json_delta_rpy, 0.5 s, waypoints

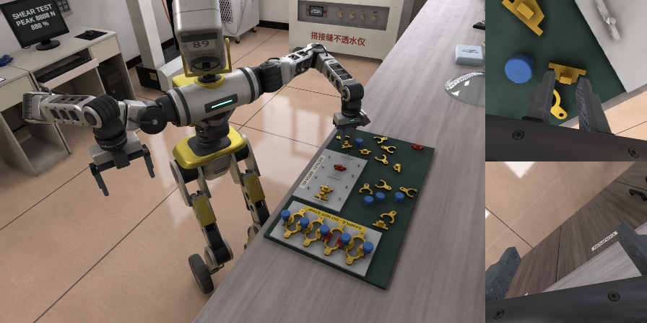R 292 -362 297, 0 0 -100, 0 100 0, 110. L 235 452 49, -1 0 -100, -33 -94 0, 25. Base. Camera 1043 -392 881, -70 34 -63, 49 87 -8

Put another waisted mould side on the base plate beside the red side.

{"right": {"position": {"x": 0.4, "y": 0.3, "z": 0.0}}, "left": {"position": {"x": 1.4, "y": -0.1, "z": -13.5}, "rotation": {"roll": 0.1, "pitch": -0.2, "yaw": -0.3}}}
